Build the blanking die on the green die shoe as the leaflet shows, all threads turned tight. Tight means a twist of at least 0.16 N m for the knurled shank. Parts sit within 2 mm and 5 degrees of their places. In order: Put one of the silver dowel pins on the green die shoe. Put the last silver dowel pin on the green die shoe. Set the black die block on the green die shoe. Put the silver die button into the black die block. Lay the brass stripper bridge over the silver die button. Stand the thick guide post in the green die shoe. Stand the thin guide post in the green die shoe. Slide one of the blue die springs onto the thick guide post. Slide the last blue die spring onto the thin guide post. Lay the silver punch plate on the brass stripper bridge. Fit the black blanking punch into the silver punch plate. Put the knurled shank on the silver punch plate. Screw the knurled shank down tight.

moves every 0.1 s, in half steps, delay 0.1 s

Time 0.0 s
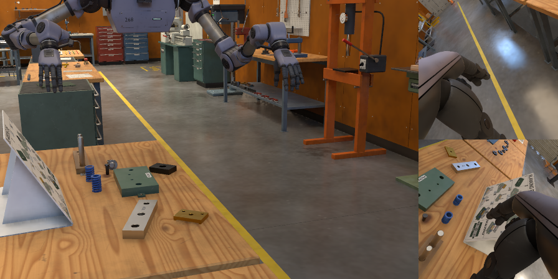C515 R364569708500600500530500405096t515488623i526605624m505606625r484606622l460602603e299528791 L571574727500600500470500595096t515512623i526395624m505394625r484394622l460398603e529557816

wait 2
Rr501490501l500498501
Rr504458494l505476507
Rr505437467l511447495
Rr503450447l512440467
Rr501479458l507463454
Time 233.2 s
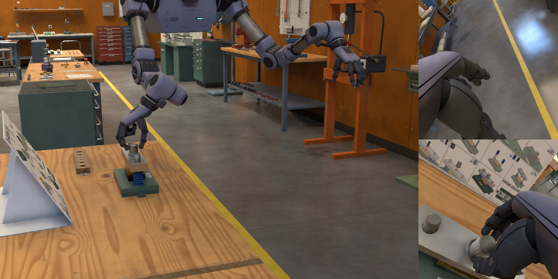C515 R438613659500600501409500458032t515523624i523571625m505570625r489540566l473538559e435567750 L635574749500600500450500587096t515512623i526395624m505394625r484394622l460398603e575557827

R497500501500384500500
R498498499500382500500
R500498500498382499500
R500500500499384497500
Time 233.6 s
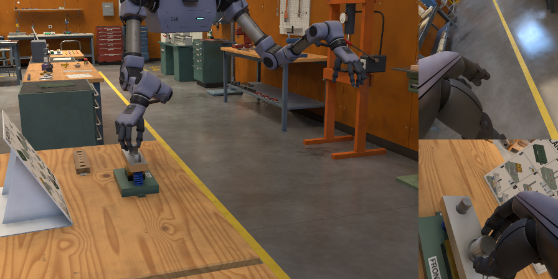C515 R438613659499600501469501405032t515523624i523571625m505570625r489540566l473538559e417571760 L635574749500600500450500587096t515512623i526395624m505394625r484394622l460398603e575557827

R499500502499384497500
R500498500499386497500
R500498500499384497500
R498498499499384497500
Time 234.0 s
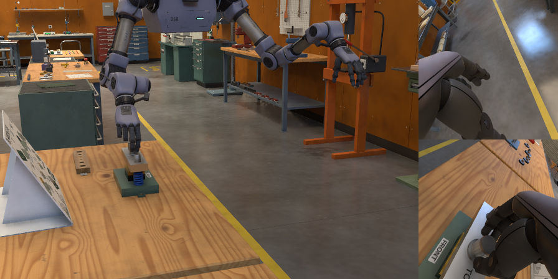C515 R438613660499600500548501412032t515523624i523571625m505570625r489540566l473538559e399565756 L635574749500600500450500587096t515512623i526395624m505394625r484394622l460398603e575557827

R498496499501384498500
R500496500501384498500t500504500i500497500m500497500
R501498498502384497500t500505500i500495500m500495500
R501498498502410497500t500505500
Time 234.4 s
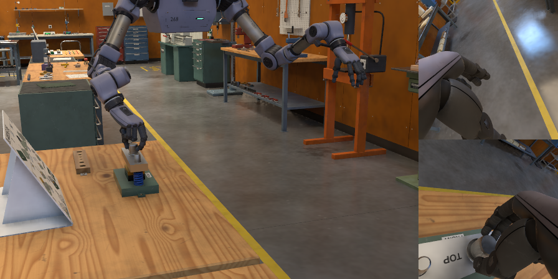C515 R438613660498600499597501475029t515525624i522569625m505569625r489540566l473538559e401556739 L635574749500600500450500587096t515512623i526395624m505394625r484394622l460398603e575557827

R503496499502456497500t500505500i500495500m500495500
Rt500500499i500495500m500495500
R502500501502502501500t500500499i500501500m500495500
R502500501500506500500t501506498i500498499m500499499
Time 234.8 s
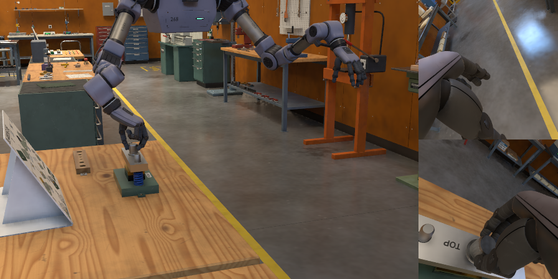C515 R438613659500600500600500505024t515525625i522565626m505563626r489540566l473538559e405553734 L635574749500600500450500587096t515512623i526395624m505394625r484394622l460398603e575557827

R499500502500506500500t501513498i500497499m500499499r500500498l500500499
R497500501500528500500t502518496i499493498m500497498r500500497l500500497
R500500500500568500500t502515497m500495498r500500497
R502500501500600500500r500500497l500500498
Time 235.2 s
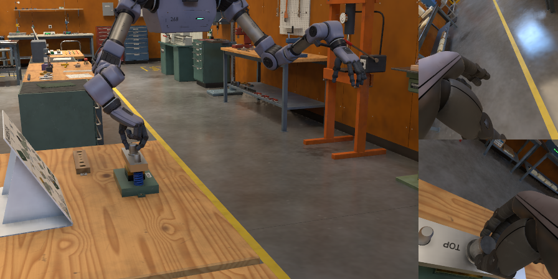C515 R438613659499600500599501490022t514528624i522565625m505564625r489540563l473538557e400556740 L635574749500600500450500587096t515512623i526395624m505394625r484394622l460398603e575557827

R502500501500612500500m500494498r500500497l500500498
R503500499498612499500r500500497l500500498
R503500499498612499500r500501497l500500498
R502500501497614501500
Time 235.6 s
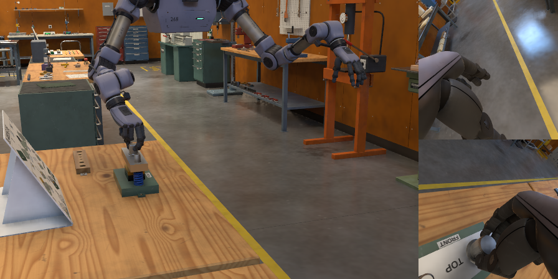C515 R438613659500600501564501423022t514528624i522565625m505564625r489540560l473538555e398565755 L635574749500600500450500587096t515512623i526395624m505394625r484394622l460398603e575557827

R503500499497614501500t503514496r500501498l500501498
R501500498499614502500
R501500498499612502500
R501500498499614502500r500501499l500501499
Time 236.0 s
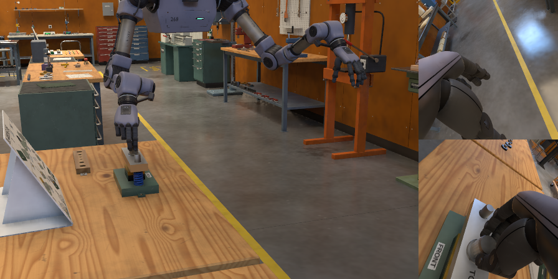C515 R438613659501600501489501401022t514528624i522565625m505564625r488541557l473538552e416571760 L635574749500600500450500587096t515512623i526395624m505394625r484394622l460398603e575557827

R503500499501614503500
R501500498501616503500
R503500499501614503500t504514496r500501499l500501499
R502500501501614503500
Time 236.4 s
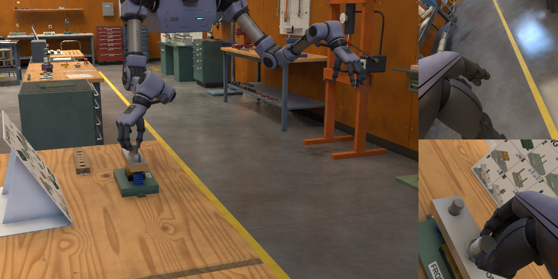C515 R438613659501600499421501438022t514528624i522565625m505564625r488542556l472539552e434567751 L635574749500600500450500587096t515512623i526395624m505394625r484394622l460398603e575557827

R500500500503614502500
R501500498502610501500
R501500498502608501500
R502498501502590501500t502507499i500496499m500497499
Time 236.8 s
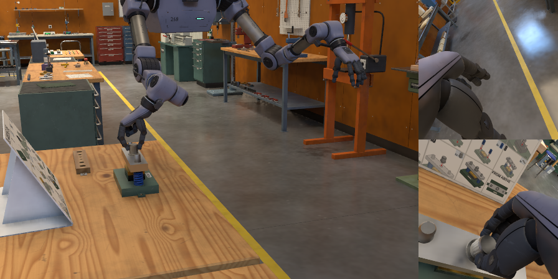C515 R438613659500600499401501513021t515528624i522565625m505564625r488543556l472540551e445553733 L635574749500600500450500587096t515512623i526395624m505394625r484394622l460398603e575557827

R500498500502556501500t500501500i500499500m500499500
R500498500502524501500t500499500i500501500m500500499
Rm500501500
Rt501499500i500501500
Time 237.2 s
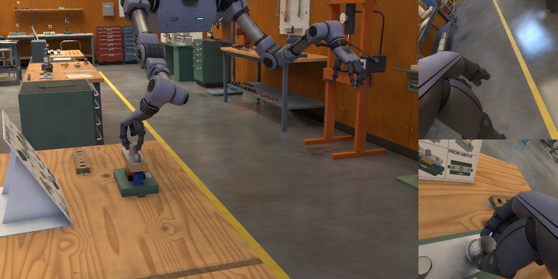C515 R438613659499600499411500546025t514526624i522566625m505565625r488543556l472540551e448544726 L635574749500600500450500587096t515512623i526395624m505394625r484394622l460398603e575557827

Rt501499500i500501500m500501500
Rt501496500i500504500m500503500
Rt500497500
Ri500502500m500503500r500499502l500499502
R500500500500496500500m500502500r500498506l500498505
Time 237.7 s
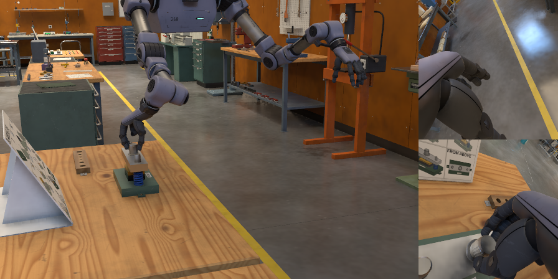C515 R438613659500600500411500546031t515523624i523570625m505569625r488543556l472540551e448544725 L635574749500600500450500587096t515512623i526395624m505394625r484394622l460398603e575557827

R500500500501464498500r500497507l501498506
R500502500501424498500r500498506l500499505
R500504504500400500500t500501500r500500504l500500504
R501502503499396502500r500500503l500500502
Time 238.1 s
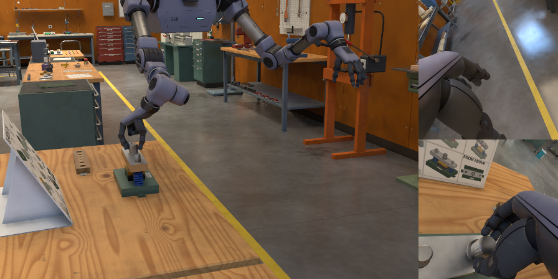C515 R438613659501600500401501513032t515523624i523570625m505570625r489540563l473538558e444557737 L635574749500600500450500587096t515512623i526395624m505394625r484394622l460398603e575557827

R502500501499396502500
R500500500500396500500
R499500502500396500500
R500500500498394499500
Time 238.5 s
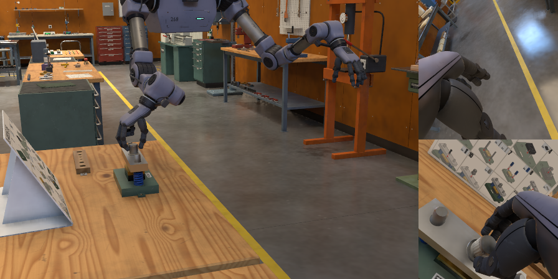C515 R438613659500600501418500443031t515524624i523570625m505570625r489540566l473538559e432568753 L635574749500600500450500587096t515512623i526395624m505394625r484394622l460398603e575557827

R500500500498396499500
R500500500498396499500
R500500500498394499500
R499500502499394497500
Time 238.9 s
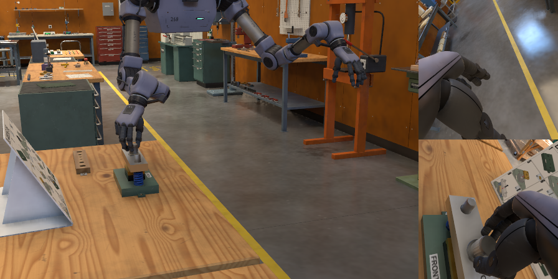C515 R438613659499600500478500403031t515524624i523570625m505570625r489540566l473538559e415571761 L635574749500600500450500587096t515512623i526395624m505394625r484394622l460398603e575557827

R500498500501396498500
R500498500501394498500
R500498500499396497500
R497500501499396497500
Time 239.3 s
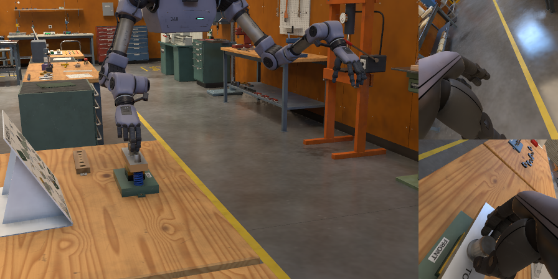C515 R438613660498600500550501413031t515524624i523570625m505570625r489540566l473538559e399565756 L635574749500600500450500587096t515512623i526395624m505394625r484394622l460398603e575557827

R498498499501396498500
R501496498502396497500t500502500i500499500m500498500
R501496498502394497500t500505500i500495500m500495500
R501498498502400497500t500505500m500495500
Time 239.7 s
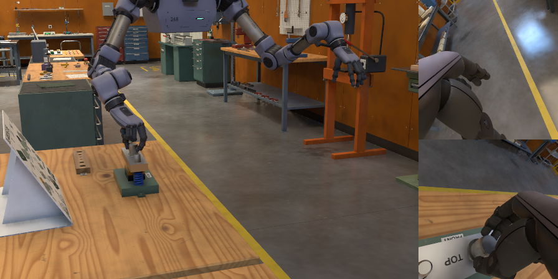C515 R438613660499600500595501469030t515525624i522569625m505569625r489540566l473538559e399557741 L635574749500600500450500587096t515512623i526395624m505394625r484394622l460398603e575557827

R503496499501434498500t500505500i500495500m500495500
Rt500499500i500499500m500494500
R501500503m500495500
R500500500501504498500t500506499i500498499m500499499
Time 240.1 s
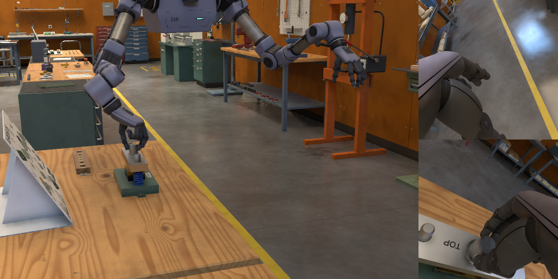C515 R438613660500600499600500506024t515525625i522566626m505563626r489540566l473538559e405553734 L635574749500600500450500587096t515512623i526395624m505394625r484394622l460398603e575557827

R500500500500506500500t501512498i500495499m500498498r500500498l500500499
R499500502500510500500t501511498r500500497l500500497
R500502500502544501500m500496498r500500497
R500502500502584501500t501511497r500500497l500500498
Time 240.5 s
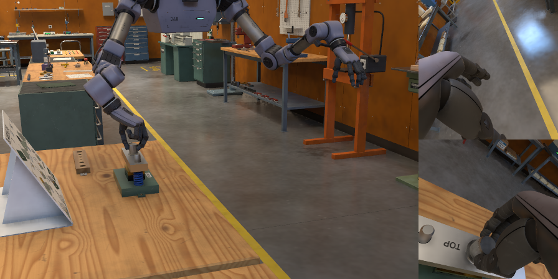C515 R438613659500600500600500500023t515527625i522565625m505564625r489540563l473538557e402555737 L635574749500600500450500587096t515512623i526395624m505394625r484394622l460398603e575557827

R501502503500608500500t502512497i500495499m500496499r500500497l500500498
R502502501498614499500t502513496i500494498m500495498r500500497l500500498
R502502501498614499500t503513497i499493498m500494498r500501497l500500498
R502502501497612501500t503514497m500493498r500501497l500501498
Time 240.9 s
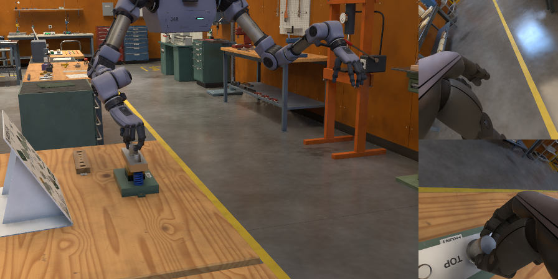C515 R438613659500600501574501432022t514527624i522564625m505564625r489540560l473538554e397563753 L635574749500600500450500587096t515512623i526395624m505394625r484394622l460398603e575557827

R502500501497616501500l500501498
R502500501499616502500t503514496r500501498l500501498
R500502500499614502500
R500502500499612502500
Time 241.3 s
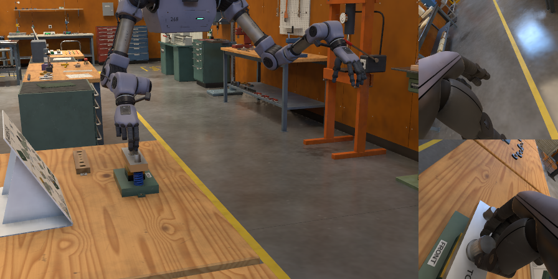C515 R438613659501600501501501400021t515528625i522565625m505564625r488541557l473539552e413571761 L635574749500600500450500587096t515512623i526395624m505394625r484394622l460398603e575557827

R502502501499612502500r500501499l500501499
R503502499501614503500
R503502499501616503500
R502500501502616501500
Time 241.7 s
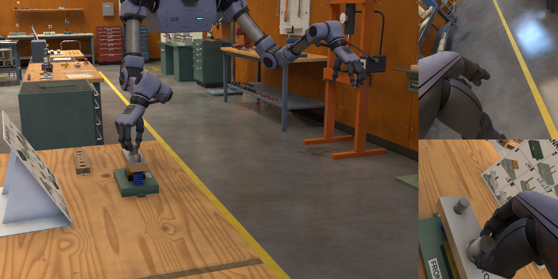C515 R438613659501600499430500429021t515527624i522564625m505563625r488542556l472540551e432569754 L635574749500600500450500587096t515512623i526395624m505394625r484394622l460398603e575557827

R502500501502616501500
R502500501503614502500
R502500501503610502500
R501500498502606501500t503513497m500495498
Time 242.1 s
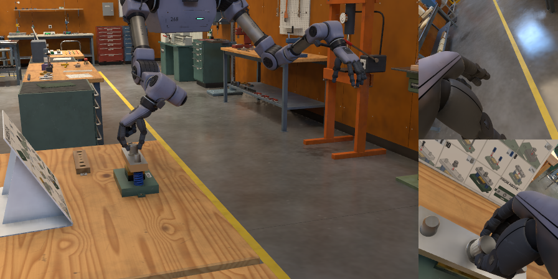C515 R438613659500600499400500501021t515527624i522564625m505563625r488543556l472540551e444556736 L635574749500600500450500587096t515512623i526395624m505394625r484394622l460398603e575557827

R502500501502580501500t501506499i500497499m500498499
R502498501503542499500t501500500i500501500m500499500
R501498503503514499500t500499500m500499500
Rm500501500
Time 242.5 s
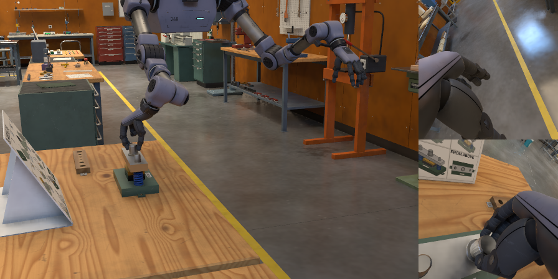C515 R438613659500600500411500545024t514526625i522566625m505565626r488543556l472540551e448544726 L635574749500600500450500587096t515512623i526395624m505394625r484394622l460398603e575557827

Rt500499500i500501500
R500500500t500498500i500502500m500502500
Rt501495500i500505500m500504500
Rt500496500i500504500r500500501
Rt500499500i500502500m500504500r500498505l500499504
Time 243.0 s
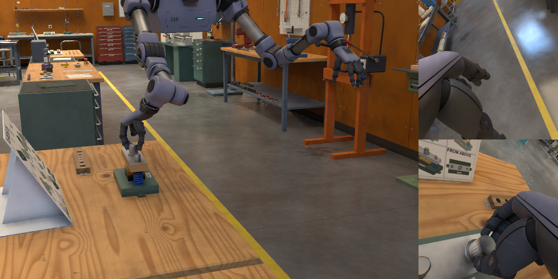C515 R438613660500600500411500546031t515522625i522570625m505568626r488543556l472540551e448544725 L635574749500600500450500587096t515512623i526395624m505394625r484394622l460398603e575557827

R501500498500472500500t500501500m500502500r500499505
R501500498500430500500r500499505l500499504
R500504504500404500500r500499505l500499504
R500504504500394500500t500501500r500499505l500499504
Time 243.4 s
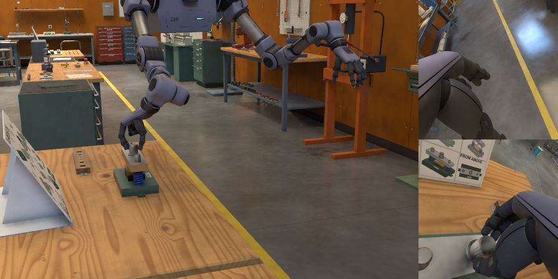C515 R438613659500600500401500517033t515522625i523570625m505570626r489541561l473539555e444556736 L635574749500600500450500587096t515512623i526395624m505394625r484394622l460398603e575557827

R500500500500394500500l500499503
R500500500498394499500
R499500502497394501500l500500501
R499502502497394501500
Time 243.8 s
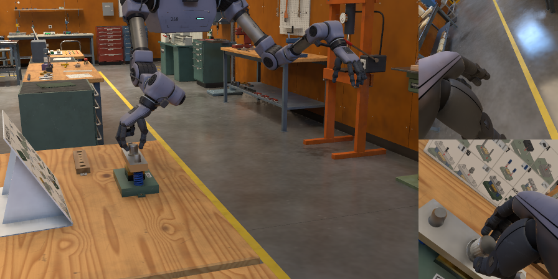C515 R438613659500600501416501445032t515523625i523570625m505570626r489540566l473538559e433568753 L635574749500600500450500587096t515512623i526395624m505394625r484394622l460398603e575557827

R500500500500396500500
R501498498500396500500
R500498500499394497500
R500500500499394497500
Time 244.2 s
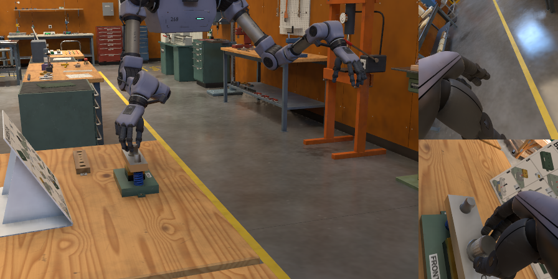C515 R438613659499600501475500403032t515523625i523570625m505570626r489540566l473538559e416571761 L635574749500600500450500587096t515512623i526395624m505394625r484394622l460398603e575557827

R498500499499394497500
R500498500499394497500
R500498500499392497500
R500498500501396498500
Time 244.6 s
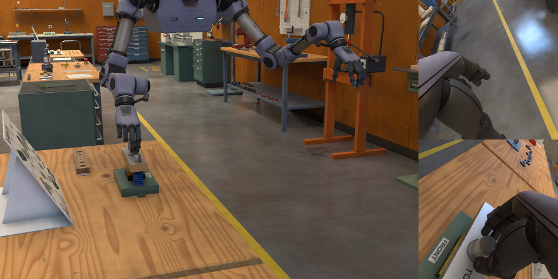C515 R438613660499600500556501417032t515523625i523570625m505570626r489540566l473538559e399565756 L635574749500600500450500587096t515512623i526395624m505394625r484394622l460398603e575557827

R498498499501394498500
R498498499501396498500t500501500i500499500m500499500
R498498499502394497500t500505500i500495500m500495500
R501498498502394497500t500506500m500494500
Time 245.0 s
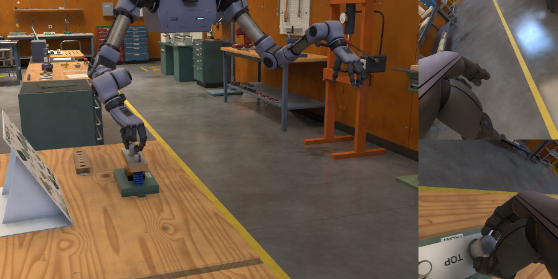C515 R438614660498600499595501468031t515524625i523570625m505570626r489540566l473538559e399557741 L635574749500600500450500587096t515512623i526395624m505394625r484394622l460398603e575557827

R503496499502426497500t500505500i499494500m500494500
Rt500501500i500499500m500494500
Rm500494500
R502500501502502501500t500506498i500497499m500498499
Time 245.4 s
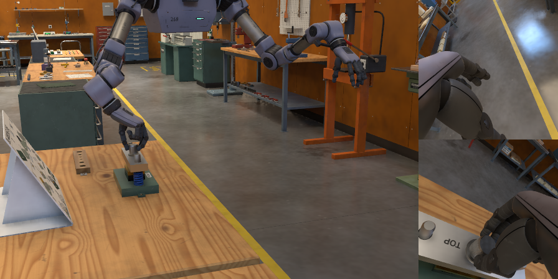C515 R438613659500600500600500510024t515526625i522566626m505563626r489540566l473538559e406553733 L635574749500600500450500587096t515512623i526395624m505394625r484394622l460398603e575557827

R500500500500504500500t501510498i500495499m500498498r500500498l500500498
R499500502500508500500t501508498i500496499m500499498r500500497
R500500500500536500500l500500497
R500502500500578500500t501508498m500497498r500500497
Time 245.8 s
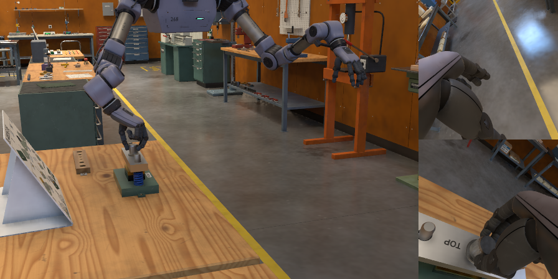C515 R438613659500600500600500499023t514526625i522565625m505564625r489540563l473538557e404554735 L635574749500600500450500587096t515512623i526395624m505394625r484394622l460398603e575557827

R499502502500606500500t501509498m500497499r500500497l500500498
R501500503500612500500i500496499l500500498
R502500501498614499500t502509498i500495499m500495499r500501498l500500498
R502500501497614501500t503510498r500501498l500501498
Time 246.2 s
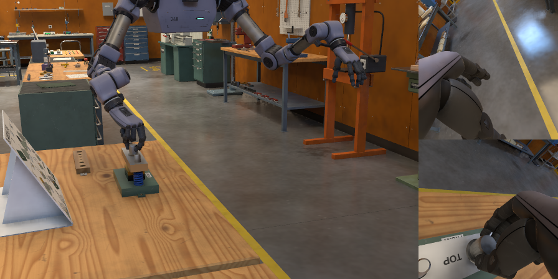C515 R438613659499600501577501437022t514527624i522565625m505564625r489540560l473538555e397563752 L635574749500600500450500587096t515512623i526395624m505394625r484394622l460398603e575557827

R500500500497614501500r500501497l500501498
R501502498497614501500i500494499l500501498
R503502499499614502500m500495498r500501498l500501498
R503500499501614503500
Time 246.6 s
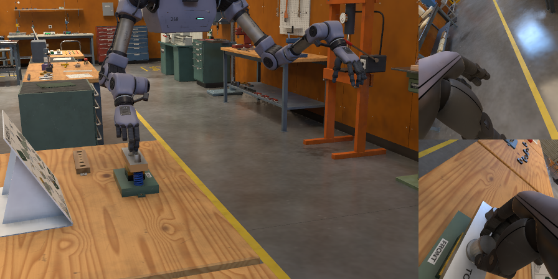C515 R438613659501600500509500400022t515527625i522565626m505564625r488542557l473539552e411570761 L635574749500600500450500587096t515512623i526395624m505394625r484394622l460398603e575557827

R502500501501618503500
R500500500499616502500
R501502498501614503500
R503500499501614503500
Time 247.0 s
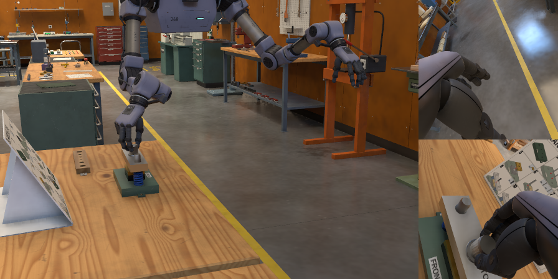C515 R438613659501600500434501425022t514527625i522565626m505563625r488542556l472540551e430569755 L635574749500600500450500587096t515512623i526395624m505394625r484394622l460398603e575557827

R503500499501616503500
R502500501502616501500
R502500501502612501500
R501500498503610502500t503510498m500496499r500501499l500501499
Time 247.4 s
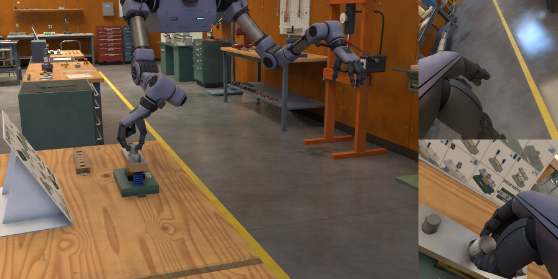C515 R438613659501600499400501497022t514527625i522564626m505563625r488542556l472540551e443557737 L635574749500600500450500587096t515512623i526395624m505394625r484394622l460398603e575557827

R502498501503586502500t502505499i500498499m500498499
R502498501502546501500t501500500i500501500m500499500r500499500l500499500
Rt500499500m500500499r500499501l500499501
Rt500499500
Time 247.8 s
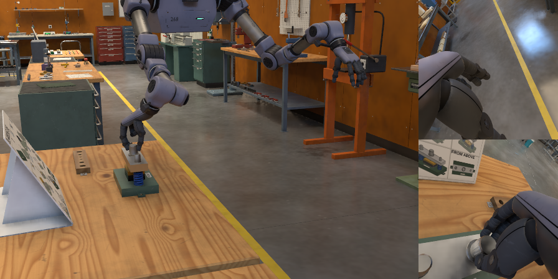C515 R438613659499600499411500545024t514526625i522566626m505565626r488542556l472540551e448544726 L635574749500600500450500587096t515512623i526395624m505394625r484394622l460398603e575557827

R500500500503474499500t500499500i500501500m500501500
R500500500501436498500t500498500i500502500m500501500
R501502503500410500500t500496500i501505500m500505500r500500501l500500501
R501502503500400500500t500497500m500505500r500499505l500499504
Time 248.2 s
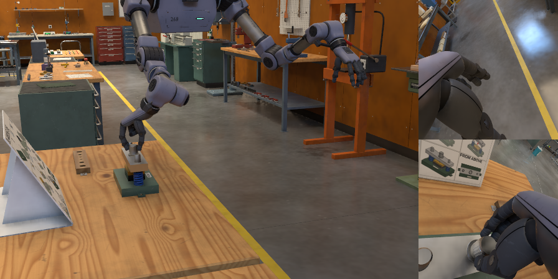C515 R438613659500600500402500519027t514525625i522567626m505566625r488542557l472539552e444555736 L635574749500600500450500587096t515512623i526395624m505394625r484394622l460398603e575557827

R502500501500398500500t501499500r500498506l500499505
R500500500500398500500i500500499m500501500r500498506l500499505
R499500502499422502500r500499504l500499504
R500498500497464501500r500500503
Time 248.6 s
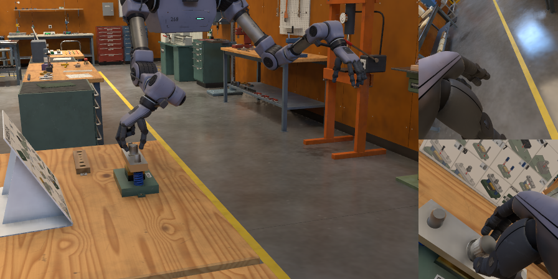C515 R438613659500600501413500451033t515523625i523570625m505571625r489540563l473538557e435567751 L635574749500600500450500587096t515512623i526395624m505394625r484394622l460398603e575557827

R501498498498490499500
R501500498
Rt500501500i500501501r500500501
hold
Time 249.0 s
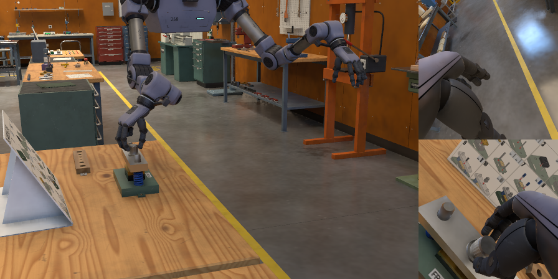C515 R438613659500600500418500443033t515523625i523571625m505571625r489540566l473538559e434568752 L635574749500600500450500587096t515512623i526395624m505394625r484394622l460398603e575557827

R501500498t500506499i500499500m500497499r500500499
Rt500502500i500498500m500498500r500501500
Rt500505500i499494500m500495500r500500501
Rt500499500r500500501
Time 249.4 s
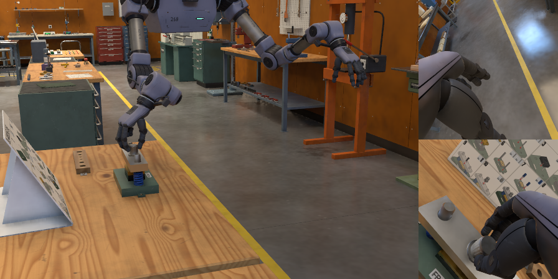C515 R438613659500600500418500443027t515526625i522569626m505568625r489540566l473538559e434568752 L635574749500600500450500587096t515512623i526395624m505394625r484394622l460398603e575557827

Ri499494500m500495500
Ri499494500m500498500
Rt501511498i500495499m500496499r500500499
Rt502523494i499490496m500491496r500500497l500500498
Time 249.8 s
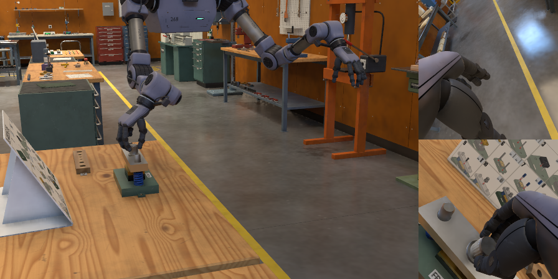C515 R438613659500600500418500443024t515526624i522564626m505565625r489540566l473538559e434568752 L635574749500600500450500587096t515512623i526395624m505394625r484394622l460398603e575557827

Rt503533488i499484494m500486494
R500502500i499483493m500486493r500500497l500500497
R500506500t504532487i499482493m500484493r500500497
R498508499500518500500t504531488r500500497l500500498
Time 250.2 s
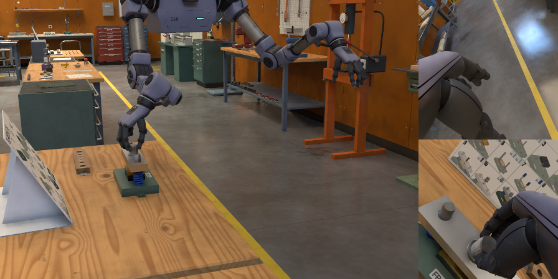C515 R438613659500600500418500443020t514528624i522563625m505564625r489540562l473538556e434568752 L635574749500600500450500587096t515512623i526395624m505394625r484394622l460398603e575557827

R500508500500548500500i499483494m500485494r500500497l500500498
R500508500500566500500
R499506502500570500500t506532487r500501497l500501498
R499506502502566501500
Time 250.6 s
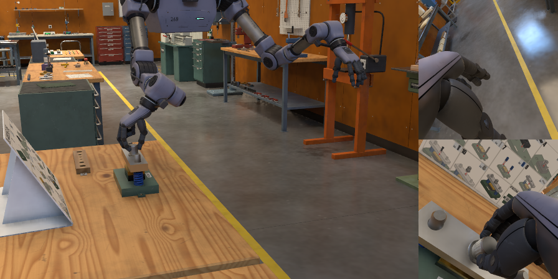C515 R438613659500600499402500479020t512528624i522563625m505564625r488541559l473538554e440562743 L635574749500600500450500587096t515512623i526395624m505394625r484394622l460398603e575557827

R499506502502560501500
R499506502502552501500t508532487m500484493r500501498l500501498
R499506502500546500500
R501506503500534500500t511532488i499485495r500501499
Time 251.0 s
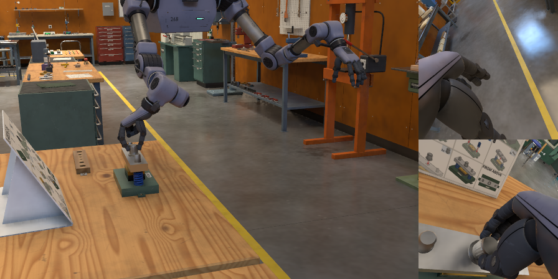C515 R438614658500600500401500516020t509529624i522562625m505565625r488542556l472539552e445553734 L635574749500600500450500587096t515512623i526395624m505394625r484394622l460398603e575557827

hold
Rt513532488l500501499
hold
Rt514532487
